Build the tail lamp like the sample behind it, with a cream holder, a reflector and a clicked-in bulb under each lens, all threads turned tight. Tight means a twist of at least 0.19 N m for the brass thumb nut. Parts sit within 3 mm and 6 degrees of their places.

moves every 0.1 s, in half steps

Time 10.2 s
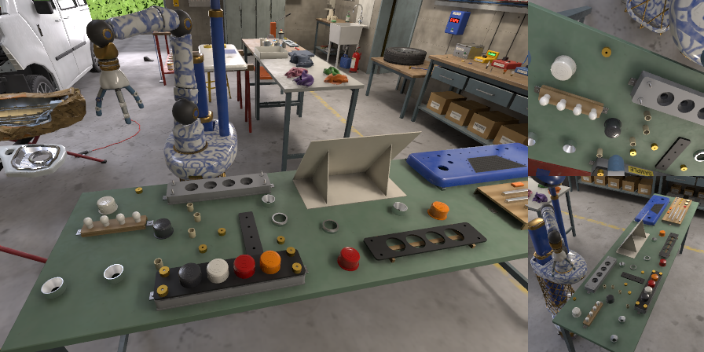C535 R379597488500600500600500506142t500418647i571541647m429541647e421535557

hold
R500494500
R500480500e500482500
R500464500e500464500
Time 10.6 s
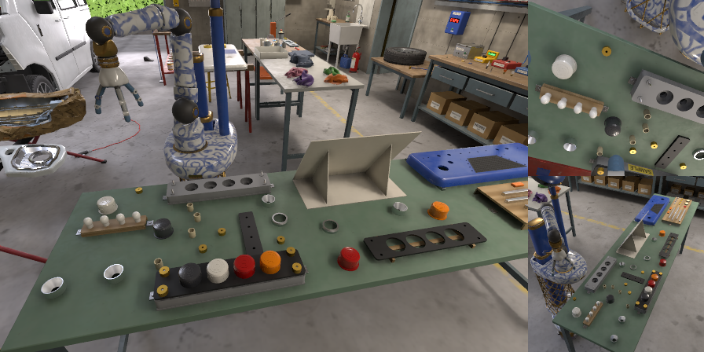C535 R379594488500600500600500506142t500418647i571541647m429541647e421534557

R500452500e500454500
R500448500e500456500
R500452500e500458500
R500460500e500458500
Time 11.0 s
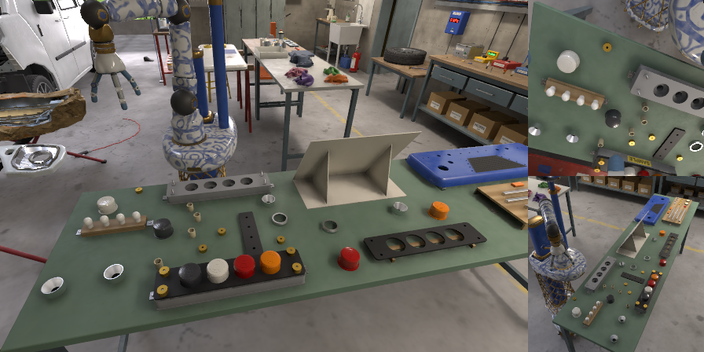C535 R379584488500600500600500506142t500418647i571541647m429541647e421524557

R500470500e500458500
Re500472500
hold
hold
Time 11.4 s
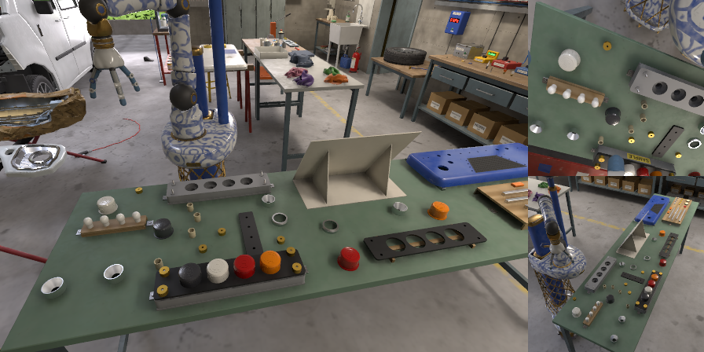C535 R379582488500600500600500506142t500418647i571541647m429541647e421518557

hold
hold
R509504489500502500500t500503500i498499500m502499500
R521514476500504500500t500508500i493496500m507496500
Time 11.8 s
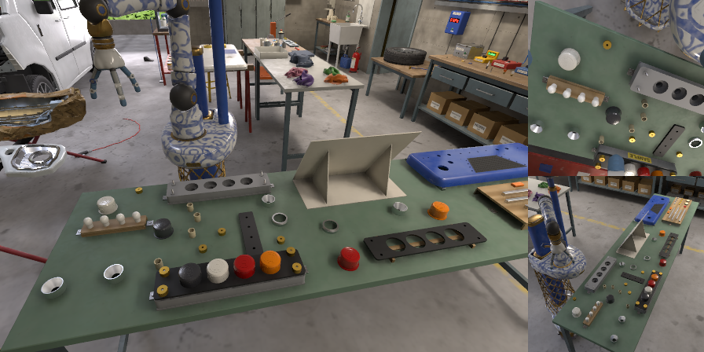C535 R380582486500600500600500505142t500420647i569540647m431540647e421519557

R537526461500506500500t500512500i490494500m510494500
R550534448500508500500t500510500i491495500m509495500
R558540437500508500500t500508500i491495500m509495500
R563542430499510499500t500506500i491495500m509495500
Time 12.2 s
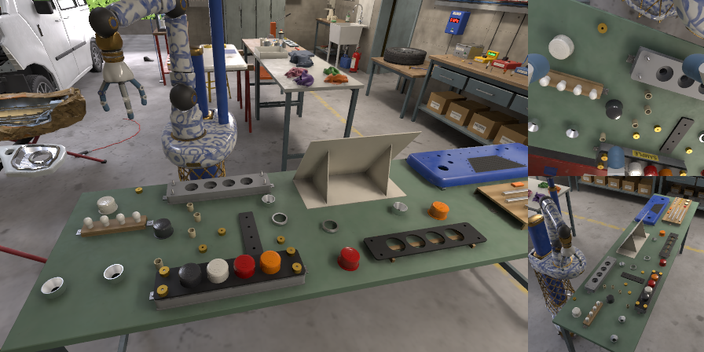C535 R391590475500600501600500499116t500434647i557533647m443533647e420518551

R566544430497510500500t500505500i491495500m509495500
R566546430497510500500t500505500i491495500m509495500
R566546430499510499500t500507500i491495500m509495500
R566544430499510499500t500508500i491494500m509495500
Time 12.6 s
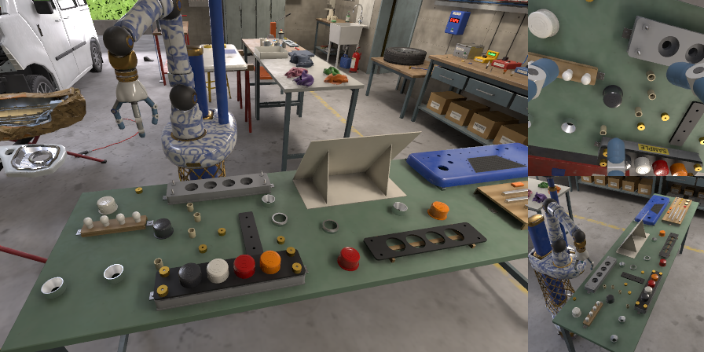C535 R405600460500600501600500491093t500441647i546527647m454527647e417518539

R566544430497510500500t500508500i490494500m510494500
R564544431497510500500t500508500i490494500m510494500
R564546431499510499500t500508500i489494500m510494500
R564546428499510499500t500508500i489494500m511494500
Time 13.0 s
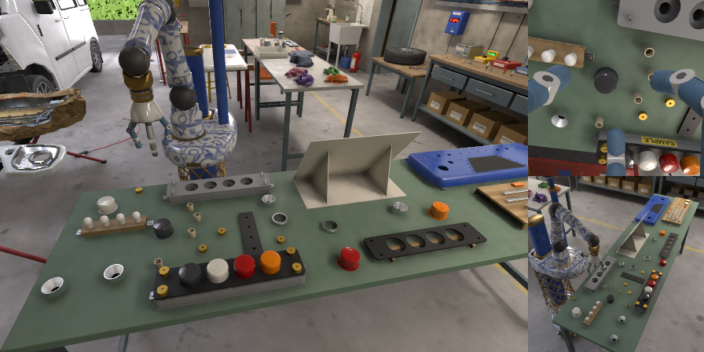C535 R419609445500600501599500484068t500452647i534519647m466520647e417520524

R564544428497512500500t500510499i489494499m511494499
R566544430497512500500t500512499i495497499m507496499
R564548431497516500500t500512500i495497500m505497500
R560552433497520500500t500512500i496498500m504498500
